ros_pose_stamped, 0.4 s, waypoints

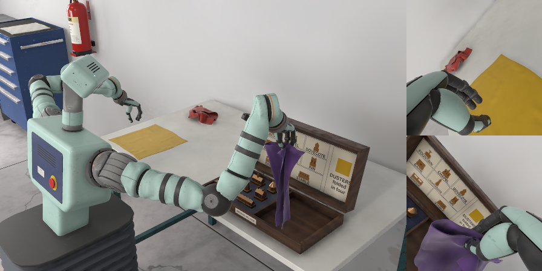R 486 -526 312, 6 0 -100, 100 0 6, 0, tips 14 40 102, 17 48 106, 3 42 104. L 500 333 140, 0 0 -100, -100 1 0, 20, tips 13 -23 104, 18 -55 105, 3 -56 105. Base. Camera -497 -1288 953, 59 68 -43, 75 -66 -3
right_pose: {position: {x: 0.4856, y: -0.5255, z: 0.3119}, orientation: {x: 0.705, y: 0.708, z: 0.022, w: 0.021}}
right_gripper: {position: 0.0000}
right_thumb: {thumb_x: 0.0138, thumb_y: 0.0401, thumb_z: 0.1021}
right_index: {index_x: 0.0173, index_y: 0.0480, index_z: 0.1059}
right_middle: {middle_x: 0.0029, middle_y: 0.0424, middle_z: 0.1037}
left_pose: {position: {x: 0.4998, y: 0.3334, z: 0.1399}, orientation: {x: 0.703, y: -0.711, z: 0.000, w: 0.000}}
left_gripper: {position: 0.0202}
left_thumb: {thumb_x: 0.0132, thumb_y: -0.0228, thumb_z: 0.1044}
left_index: {index_x: 0.0178, index_y: -0.0554, index_z: 0.1054}
left_middle: {middle_x: 0.0034, middle_y: -0.0558, middle_z: 0.1051}
base: {forward: 0.0000, left: 0.0000, turn_left: 0.000}

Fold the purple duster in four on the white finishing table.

right_pose: {position: {x: 0.4582, y: -0.5257, z: 0.3098}, orientation: {x: 0.673, y: 0.739, z: 0.028, w: 0.023}}
right_thumb: {thumb_x: 0.0147, thumb_y: 0.0478, thumb_z: 0.0983}
right_index: {index_x: 0.0168, index_y: 0.0362, index_z: 0.1010}
right_middle: {middle_x: 0.0041, middle_y: 0.0401, middle_z: 0.1023}
left_pose: {position: {x: 0.4996, y: 0.3336, z: 0.1400}, orientation: {x: 0.703, y: -0.711, z: 0.001, w: 0.000}}
left_gripper: {position: 0.0199}
left_thumb: {thumb_x: 0.0130, thumb_y: -0.0226, thumb_z: 0.1044}
left_index: {index_x: 0.0178, index_y: -0.0556, index_z: 0.1047}
left_middle: {middle_x: 0.0034, middle_y: -0.0562, middle_z: 0.1051}
